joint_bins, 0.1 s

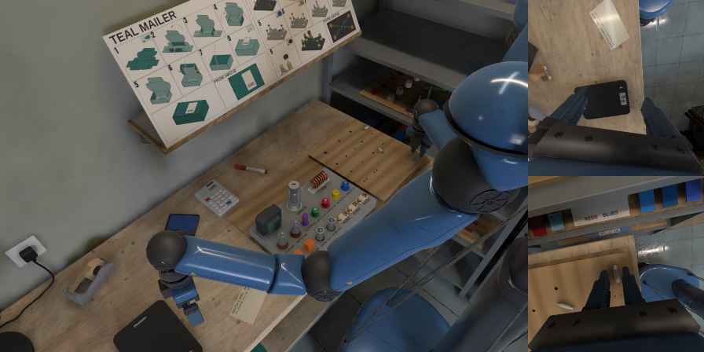R joints 43 -11 105 -11 -86 -124, 278 -462 885, -4 -23 -97, -99 17 0, 25. L joints 34 27 86 0 -114 26, 501 495 1046, 0 0 -100, -86 50 0, 94. Torso joints 816. Base. Camera 85 670 1880, 44 -52 -73, -80 -59 -7

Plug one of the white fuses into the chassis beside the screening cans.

128 128 128 128 128 128 67 128 128 128 128 128 128 255 128 128 128 128
